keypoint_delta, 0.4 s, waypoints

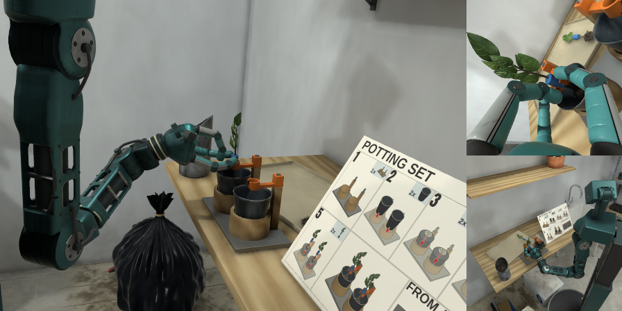R 18 331 996, 96 17 22, -16 99 -3, 29, tips 0 18 125, 22 12 152, -22 13 153. Base. Camera 1367, 2 32 95, 100 -7 0

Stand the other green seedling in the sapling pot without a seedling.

R473482498500503502493510513t500500502i500500500m500500500 B500500500
